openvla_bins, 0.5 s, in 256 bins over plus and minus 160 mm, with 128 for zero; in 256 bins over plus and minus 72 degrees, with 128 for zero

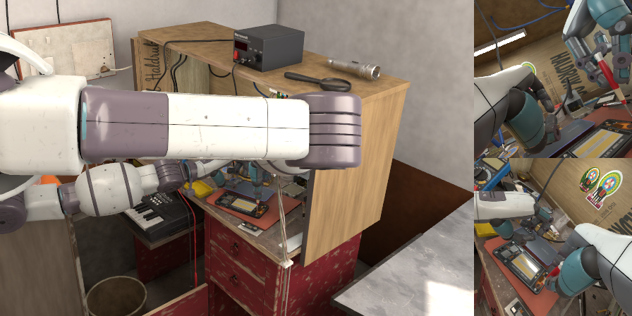R 65 94 1377, -4 84 53, 24 -51 83, 0, tips 22 44 153, 25 70 155, 9 56 79. L 22 64 1495, 69 46 56, -56 83 0, 0, tips 24 -45 133, 27 -72 135, 9 -54 93. Base. Camera 1592, 3 -88 -47

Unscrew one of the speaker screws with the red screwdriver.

126 127 125 126 198 165 0 128 128 128 128 128 128 128 128 128 128 128 128 128 128 128 0 128 128 128 128 128 128 128 128 128 128 128 128
